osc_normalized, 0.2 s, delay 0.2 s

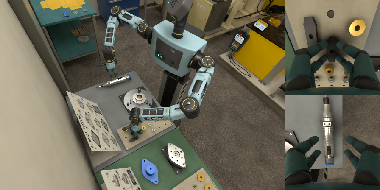R 317 -349 101, 0 0 -100, -36 -93 0, 59, tips 19 -38 131, 19 38 131, -19 37 131, -19 -38 131. L 503 107 15, 0 1 -100, -28 -96 -1, 17, tips 19 16 130, 19 -18 131, -19 -18 131, -19 15 130. Base. Camera 845 428 1079, -45 -38 -81, -69 72 5

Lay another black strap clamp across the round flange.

[0.000, 0.000, 0.000, 0.000, 0.000, 0.000, -0.06, 0.000, 0.000, 0.000, 0.000, 0.000, 0.000, 0.000, 0.000, 0.000, 0.000, 0.000, 0.000, -0.015, -0.013, 0.164, 0.000, 0.000, 0.000, 0.97, 0.000, 0.000, 0.000, 0.000, 0.000, 0.000, 0.000, 0.000, 0.000, 0.000, 0.000, 0.000, 0.000, 0.000, 0.000]
